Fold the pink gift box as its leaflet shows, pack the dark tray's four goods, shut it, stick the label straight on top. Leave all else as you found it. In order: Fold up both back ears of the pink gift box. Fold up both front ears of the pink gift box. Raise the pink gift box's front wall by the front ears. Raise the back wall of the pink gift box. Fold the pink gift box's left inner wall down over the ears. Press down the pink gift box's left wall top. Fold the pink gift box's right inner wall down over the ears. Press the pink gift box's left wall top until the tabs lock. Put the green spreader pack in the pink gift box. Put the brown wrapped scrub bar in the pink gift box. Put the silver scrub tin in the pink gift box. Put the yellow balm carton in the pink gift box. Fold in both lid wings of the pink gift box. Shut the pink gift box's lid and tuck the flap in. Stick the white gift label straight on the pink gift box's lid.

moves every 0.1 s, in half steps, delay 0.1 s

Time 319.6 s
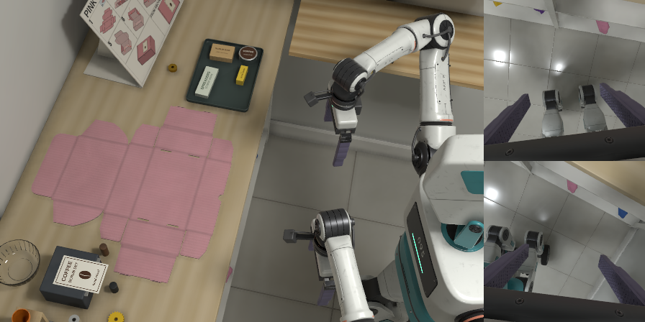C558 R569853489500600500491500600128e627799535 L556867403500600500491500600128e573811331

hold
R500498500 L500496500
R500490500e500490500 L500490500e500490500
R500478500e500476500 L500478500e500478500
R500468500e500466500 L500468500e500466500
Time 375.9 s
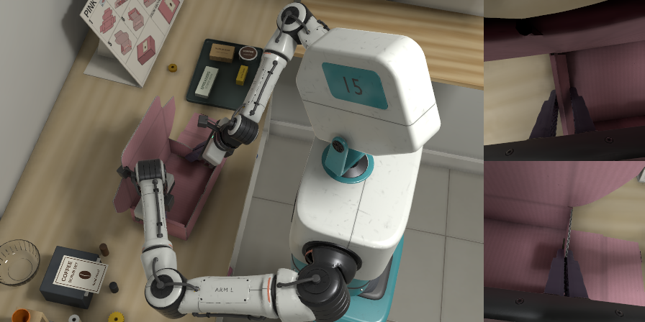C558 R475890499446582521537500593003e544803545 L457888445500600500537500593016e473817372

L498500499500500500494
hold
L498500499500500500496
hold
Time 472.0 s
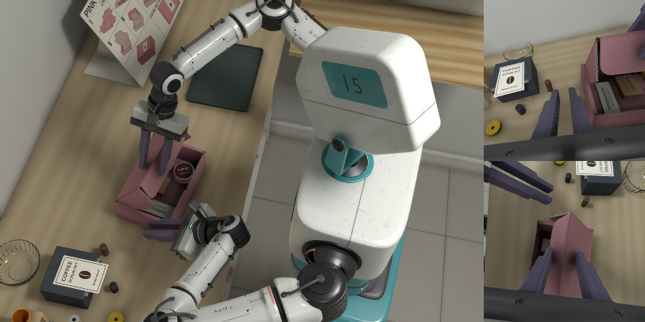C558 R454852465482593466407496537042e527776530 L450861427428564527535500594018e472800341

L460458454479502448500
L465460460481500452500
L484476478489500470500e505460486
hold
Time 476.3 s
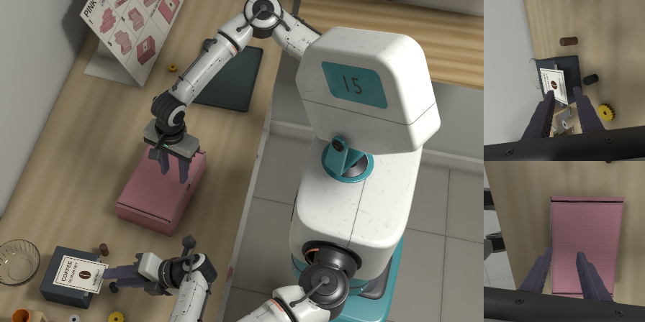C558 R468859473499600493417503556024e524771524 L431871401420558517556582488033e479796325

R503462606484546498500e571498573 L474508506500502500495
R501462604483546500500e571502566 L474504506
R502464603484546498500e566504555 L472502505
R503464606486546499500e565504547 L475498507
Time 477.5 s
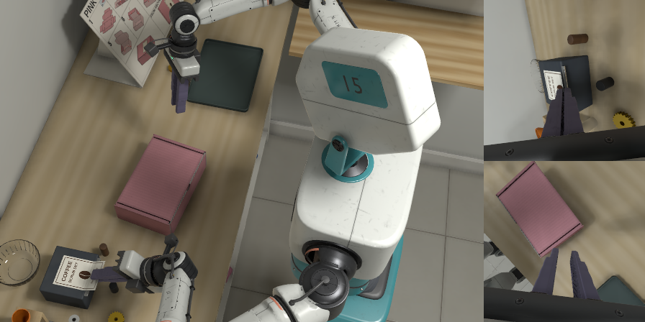C558 R469846510491597476460519590022e547771545 L422872403420557517556582488000e478795327

hold
hold
L506478499
L510452497
L511432498
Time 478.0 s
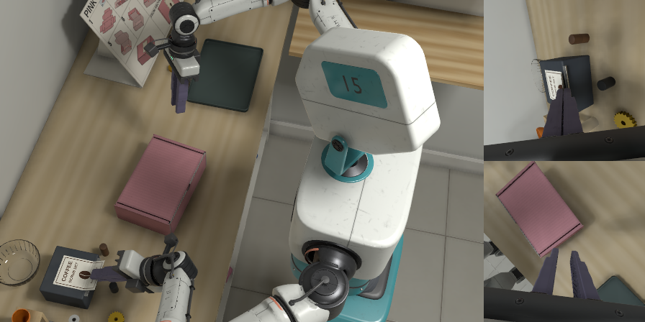C558 R468846510491597476460518590022e547771545 L422870403420558517556582488000e478794326

L508424503e509462484
L513428519e498458506
R499500502 L522440541500502500500
L534464566
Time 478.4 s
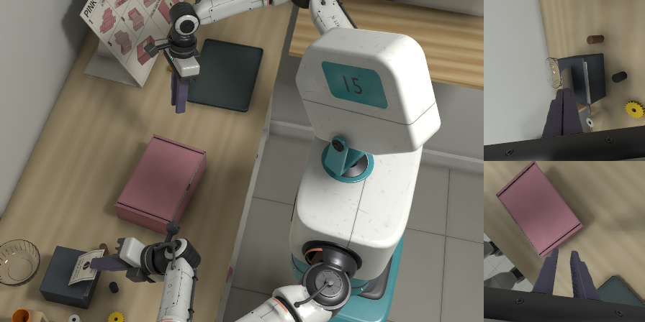C558 R469846509491597476460518590022e547771545 L426853406420558518556582488000e478785326

L541488584500504500500
L545500592500506500500
L545500592e469502598
L546500590500504500500e476504601
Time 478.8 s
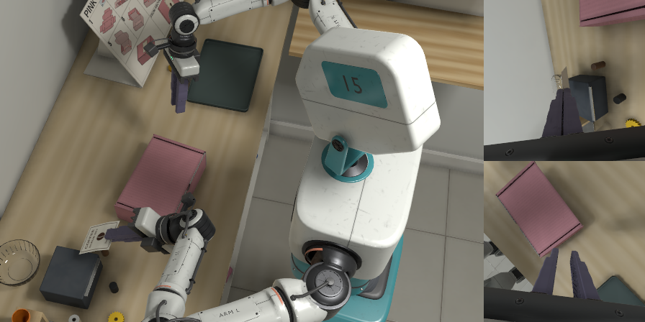C558 R468846510491597476460518590022e547771545 L435850424421558520556582486000e471785345

L547498593500506500500e485506600
L545500592500506500500e491508597
L546502590500506500500e498510595
L546500590502506501500e505514592
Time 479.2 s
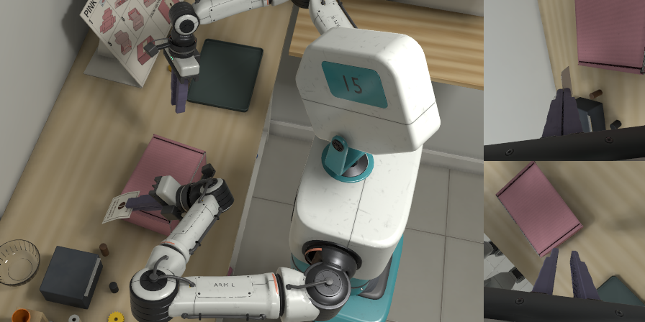C558 R469846510491597476460518590022e547771544 L444850442422558522555582484000e469786362

L545500592502506501500e510512591
L545500592500506500500e518510592
L544500589500506500500e522508585
L542508582500506500500
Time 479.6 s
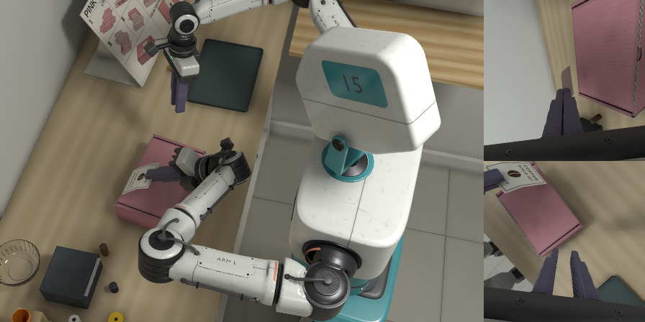C558 R469846510491597476460518590022e547771545 L455850465422557526554582481000e472789388

L536512570
L521510540
hold
hold
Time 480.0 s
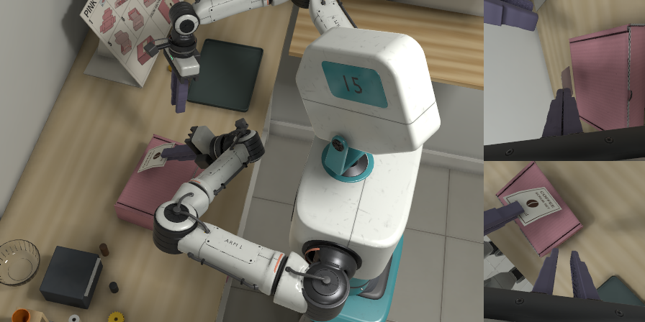C558 R469846510491597476460518590022e547771544 L461852477423557527554582480000e476792397

L498500499
R498502496500502500500 L499502502500502500500
R485516479504514498500 L496516502
R470530459509524494500 L493530500500504500500
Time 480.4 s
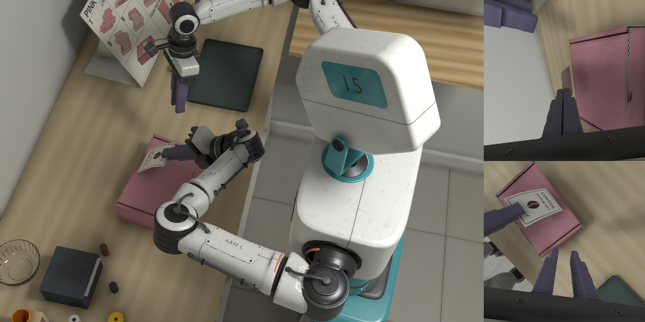C558 R468846509490597476461518590022e547771544 L461852477423557528554582480000e476792397

R463534449511530491500 L502532497
R462532450511532491500 L517530493
R465534453511530491500e437494444 L525530493
R465534453510530493500e437498440 L520534492
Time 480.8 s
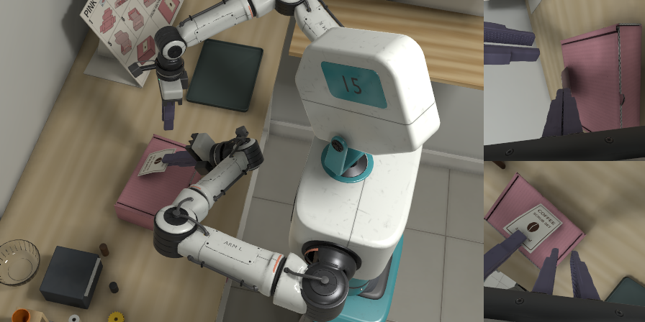C558 R460854498493599487485512598022e531770533 L463859476423557529553582479000e476797397

R462532450510530493500e441502435 L515536493
R463534451510530493500 L511536495
R465534450510530493500 L508536499
R468536455509528494500 L506532499
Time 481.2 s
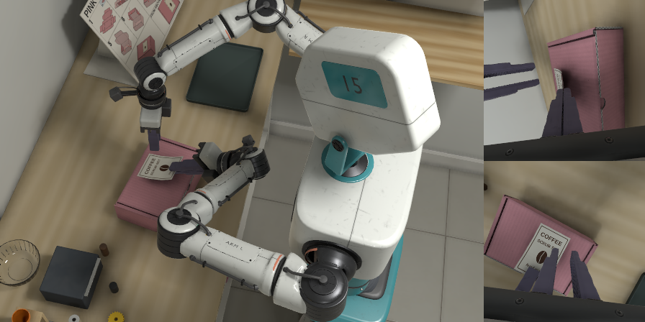C558 R452862487498600496508504600022e518773517 L466867475423557529553582479000e478802398

R483546473505518496500 L504518498
R497552490
R501540498 L502500501
R500522500
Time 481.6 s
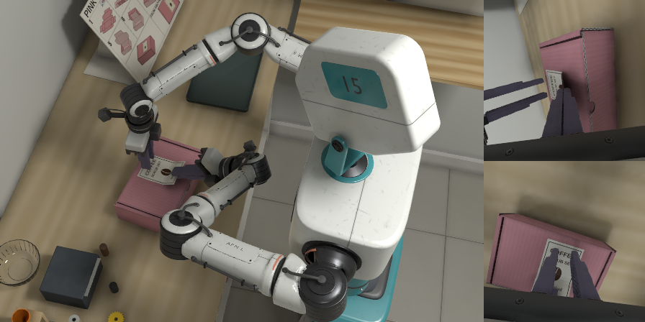C558 R449872482500600500519500598022e513779511 L467871475423557529553582479000e478804399

R500514500
R499512502
hold
hold
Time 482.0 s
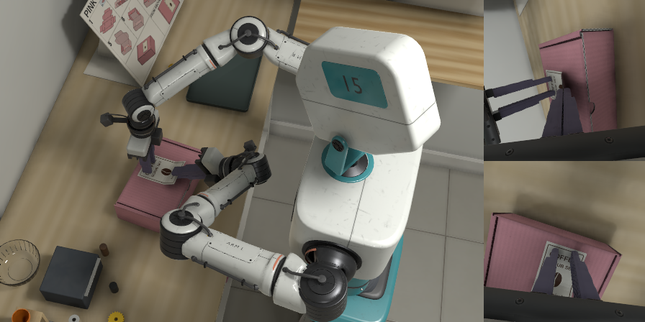C558 R449875482500600500519500598022e513780511 L467871475424557529553582479000e478804398

hold
R500508500 L500496500500500500516
R499510502 L500492500
hold
L504492498
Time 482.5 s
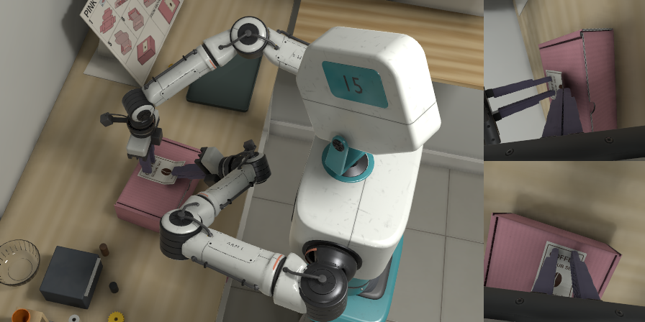C558 R449874482500600500519500598022e513780511 L467870475424558529554581479000e478803398

L521488491e501490506
Re498498496 L542486479
L531480453498500496500
L507482429495500489500
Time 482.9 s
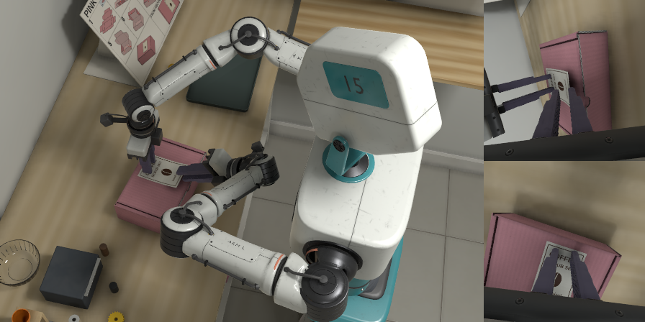C558 R449875482500600500519500598022e513780511 L473867470424558529554581479016e477801397

R499510502 L482484416494498484500
L466484414493498483500
L458484415491500481500e471454393
L455482418492500480540
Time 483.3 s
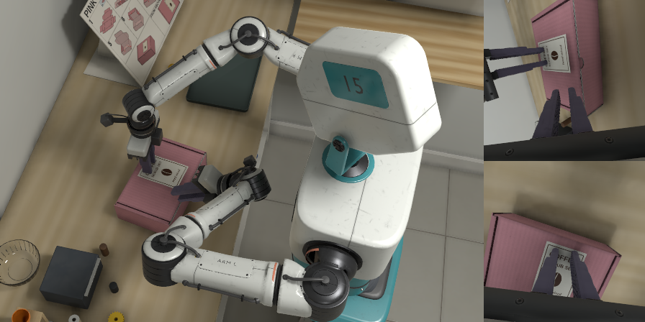C558 R449875482500600500519500598022e513780511 L468864453431568527563574475016e471797382

L453476422493494475540
L451472425495488469540
L451468428496486468540
L450468429495486466540
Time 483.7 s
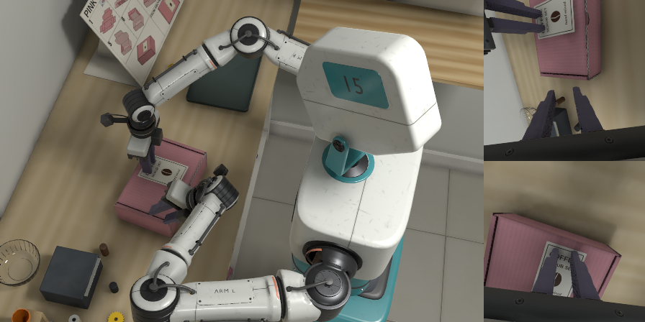C558 R449875482500600500519500598022e513780511 L457857434448583519580556478054e470786350

L452468430495486466540
L455468436497488470540
L472480460498494482535
hold
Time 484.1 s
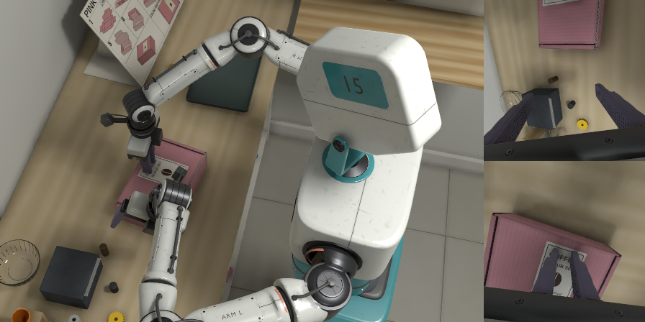C558 R449875482500600500519500598022e513780511 L448850421465593514591537483128e474782336

hold
hold
hold
hold
L497504500
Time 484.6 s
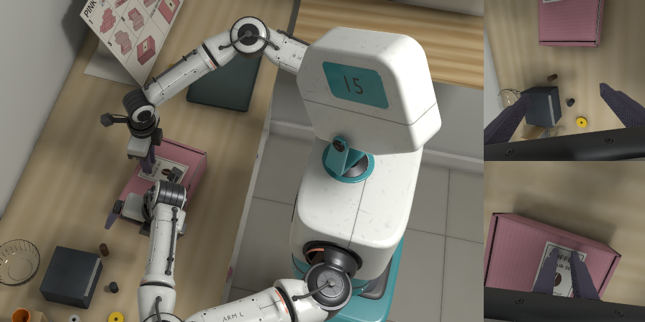C558 R449875482500600500519500598022e513780511 L448850421465593514591537483128e474782336

hold
hold
hold
R498496503
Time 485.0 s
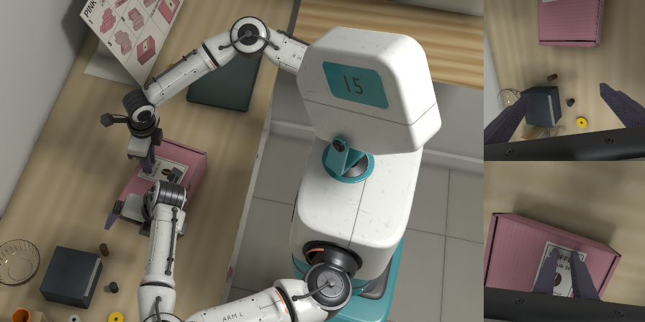C558 R449875482500600500519500598022e513780511 L448851421465593514591537483128e474782336

R502486501
R517484493
R535492486
R524504490
